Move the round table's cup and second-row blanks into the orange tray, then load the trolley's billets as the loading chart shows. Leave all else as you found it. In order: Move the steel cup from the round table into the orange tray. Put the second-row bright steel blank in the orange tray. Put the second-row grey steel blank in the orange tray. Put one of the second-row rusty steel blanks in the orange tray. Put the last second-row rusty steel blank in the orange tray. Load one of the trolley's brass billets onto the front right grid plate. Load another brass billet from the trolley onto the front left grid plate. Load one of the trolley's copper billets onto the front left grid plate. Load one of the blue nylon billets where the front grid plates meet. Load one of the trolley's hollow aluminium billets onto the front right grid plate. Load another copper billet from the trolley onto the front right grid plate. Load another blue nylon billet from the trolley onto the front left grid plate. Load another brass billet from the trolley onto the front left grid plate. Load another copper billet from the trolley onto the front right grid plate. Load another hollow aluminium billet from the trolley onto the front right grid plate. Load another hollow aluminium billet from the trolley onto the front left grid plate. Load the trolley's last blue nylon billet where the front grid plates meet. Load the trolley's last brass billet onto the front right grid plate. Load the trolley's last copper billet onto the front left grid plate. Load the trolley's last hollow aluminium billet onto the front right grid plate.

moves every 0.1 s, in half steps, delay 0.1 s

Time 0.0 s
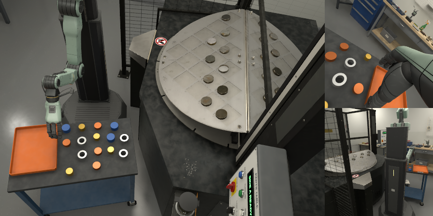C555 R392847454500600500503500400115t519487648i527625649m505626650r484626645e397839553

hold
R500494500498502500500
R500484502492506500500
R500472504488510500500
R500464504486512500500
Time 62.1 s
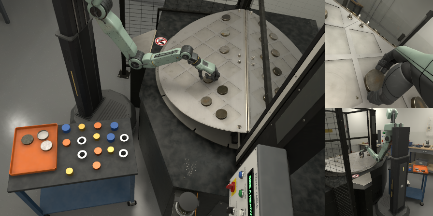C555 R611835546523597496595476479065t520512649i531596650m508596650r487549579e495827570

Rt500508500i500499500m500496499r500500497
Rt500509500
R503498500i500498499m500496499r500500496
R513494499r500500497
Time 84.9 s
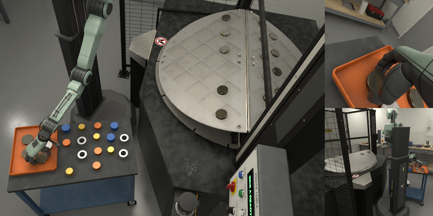C555 R361890423502600502417503445064t520513649i531595650m508598650r487551568e415817521

R500464500t500493500i500508500m500508500r500498506
R506436497500498500500t500495500r500499506
R516412493503494497500t500498500i499504500m500502500r500499507
R546418478509486494500t500501500r500499506
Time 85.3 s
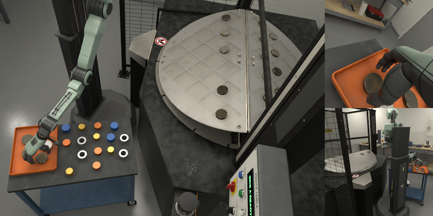C555 R362879423502600501417503444078t520507649i531603650m508605650r487550573e416818522

R580444462511474492500m500498500r500499505
R601464455514468489500
R607470452516468488500
R605470451516468488500
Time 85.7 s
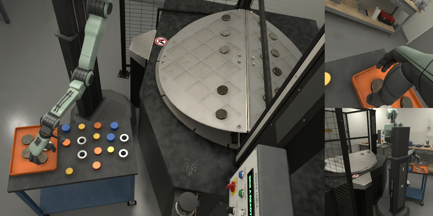C555 R380868415507599511430513430077t520508649i530604650m508604650r487549579e420811514

R607470452514468486500
R605470454514468486500
R603472454513468487500
R584476460511474489500
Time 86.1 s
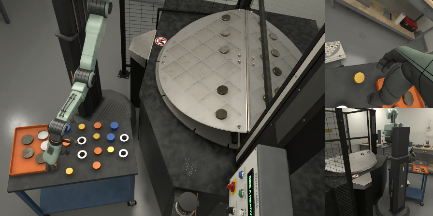C555 R404861405512596525451528417077t520508649i530604650m508604650r487549579e425797501

R561484471509482492500
R534490484503490494500
hold
R500498500
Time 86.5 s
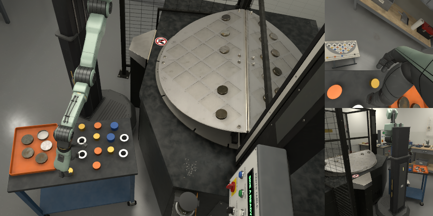C555 R415858400513594532463535414077t520508649i530604650m508604650r487549579e428787495

hold
Rm500499500
R497506503496494501500t500503500i500497500m500495500
R491514506491488503500t500504500i500496500
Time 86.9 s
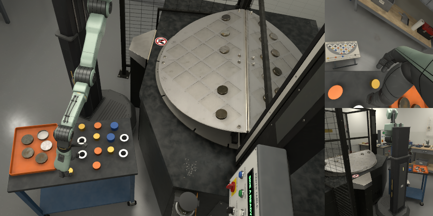C555 R415858400513594531463534413076t520508649i530604650m508603650r487549579e427790496

R487522510486482503500t500504500m500495500
R481528512480474503500t500504500i500496500m500496500
R479534515477470502500t500504500i500496500
R479536512476470504500t499500500i501500500m500499499
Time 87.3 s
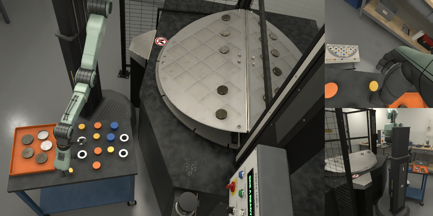C555 R412863402507598521478522405066t520513649i530599650m508597651r487549579e426804506

R479536512476470504500t500508499i500496499m500496498r500500499
R480534514479470504500t500501500i500498500m500500499r500500501
R481530512483476503500t500504500m500498500r500499500
R486522508487484501500t500498500m500502501r500500501
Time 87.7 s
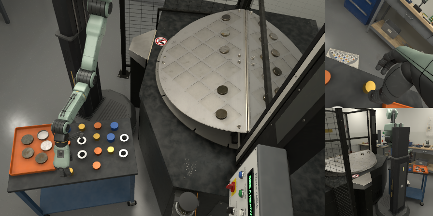C555 R407871404500600505500505400059t520517649i531596650m508595649r487549579e423814515

R491512506492490500500
hold
hold
R499518499t500501500i500499500m500499500
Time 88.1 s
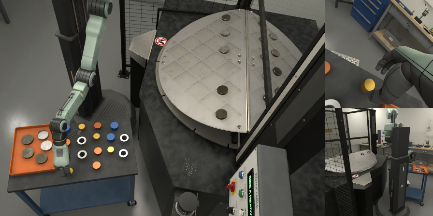C555 R405873404500600500507500400061t519516648i531596650m508596650r487549580e422815517

R499538499t500505500i500495500m500496500
R499548499m500495500
R499546496t500505500i500495500m500495500
R499542499t500504500i500494500m500495500
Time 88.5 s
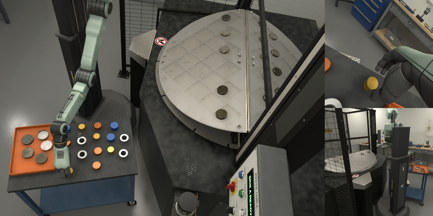C555 R405882404500600500507500400053t520520649i531591650m508592650r487549580e421813515

R500538500t500504500i500494500m500495500
R500528500i500494500m500495500
R500516500t500504500i500494500m500495500
R500508500t500504500i500494500m500495500
